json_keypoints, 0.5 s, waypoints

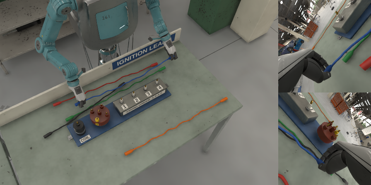R 348 -370 73, -14 -16 -98, 99 -1 -14, 9, tips 16 35 124, 21 59 125, 5 59 125. L 354 283 71, 3 22 -97, -100 0 -3, 12, tips 14 -33 124, 22 -60 125, 4 -60 125. Base. Camera 1173 -521 1390, -45 30 -84, 54 84 2
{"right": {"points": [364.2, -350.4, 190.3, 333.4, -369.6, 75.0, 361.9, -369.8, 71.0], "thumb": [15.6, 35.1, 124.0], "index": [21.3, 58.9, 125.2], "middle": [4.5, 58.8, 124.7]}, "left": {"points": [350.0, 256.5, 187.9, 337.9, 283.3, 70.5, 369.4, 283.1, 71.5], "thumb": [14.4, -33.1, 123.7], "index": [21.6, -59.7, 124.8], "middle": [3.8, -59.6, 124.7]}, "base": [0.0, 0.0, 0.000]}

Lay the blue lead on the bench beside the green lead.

{"right": {"points": [355.4, -349.3, 139.5, 329.0, -368.7, 23.6, 348.8, -368.8, 20.8], "thumb": [19.1, 54.2, 117.0], "index": [20.7, 45.5, 120.2], "middle": [4.3, 53.8, 122.4]}, "left": {"points": [341.7, 256.3, 136.8, 335.7, 283.1, 19.5, 355.7, 282.8, 20.1], "thumb": [15.1, -45.5, 120.0], "index": [20.3, -51.6, 121.8], "middle": [4.4, -54.1, 122.9]}, "base": [-0.1, -0.2, 0.000]}
